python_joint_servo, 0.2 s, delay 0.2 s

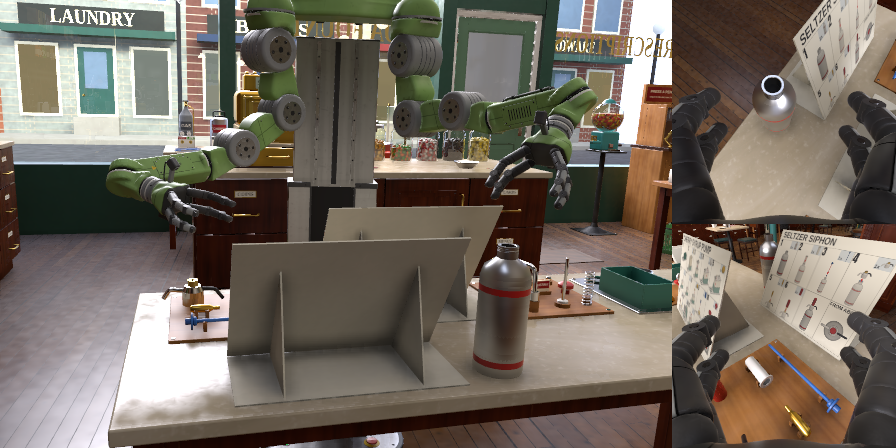R joints 53 -16 61 40 131 -145 46, 442 -303 232, 48 84 -24, 87 -50 0, 114, tips 18 -65 147, 18 65 147, -18 65 147, -18 -65 147. L joints 30 9 78 16 80 -111 54, 636 319 326, 47 -53 -70, -75 -67 0, 114, tips 18 65 147, 18 -65 147, -18 -65 147, -18 65 147. Torso joints 792. Base. Camera 1739 -135 493, -97 8 -21, 8 100 3
right.servo_j([0.933, -0.277, 1.064, 0.694, 2.283, -2.531, 0.811])
right.gripper.move(0.114)
right.move_thumb(0.018, -0.065, 0.147)
right.move_index(0.018, 0.065, 0.147)
right.move_middle(-0.018, 0.065, 0.147)
right.move_ring(-0.018, -0.065, 0.147)
left.servo_j([0.523, 0.157, 1.366, 0.279, 1.398, -1.936, 0.936])
left.gripper.move(0.114)
left.move_thumb(0.018, 0.065, 0.147)
left.move_index(0.018, -0.065, 0.147)
left.move_middle(-0.018, -0.065, 0.147)
left.move_ring(-0.018, 0.065, 0.147)
torso.move(0.792)
base.move(0.000, 0.000, 0.000)

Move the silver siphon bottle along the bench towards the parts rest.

right.servo_j([0.936, -0.273, 1.063, 0.689, 2.288, -2.537, 0.813])
left.servo_j([0.521, 0.149, 1.374, 0.283, 1.397, -1.937, 0.939])
base.move(0.005, 0.017, -0.006)
